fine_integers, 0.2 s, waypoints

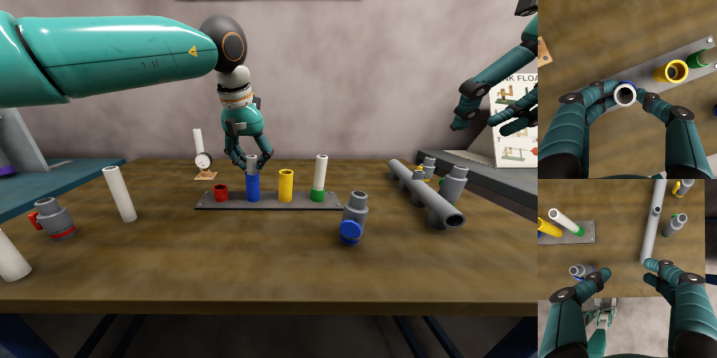R 469 -307 229, 43 1 -90, 1 -100 0, 44, tips 0 -31 145, 12 30 146, -12 30 147. L 614 41 111, 34 -12 -93, -42 -91 -3, 20, tips 0 18 144, 12 -20 146, -12 -19 146. Base. Head 0 25. Camera 199 0 263, 91 0 -42, 0 -100 0
46861,-30710,22881,-30609,-124,-6842,4442,0,-3137,14486,1151,3008,14617,-1152,3022,14651,61357,4098,11074,29712,-6624,5624,2042,0,1809,14433,1151,-1981,14604,-1152,-1904,14562,0,0,0,15,4373

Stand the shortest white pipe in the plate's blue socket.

46880,-30711,22910,-30609,-122,-6847,4447,0,-3148,14483,1152,3018,14610,-1151,3036,14646,61364,4167,10905,29720,-6612,5583,2819,0,2362,14435,1151,-2381,14606,-1151,-2406,14566,-2,1,1,16,4369
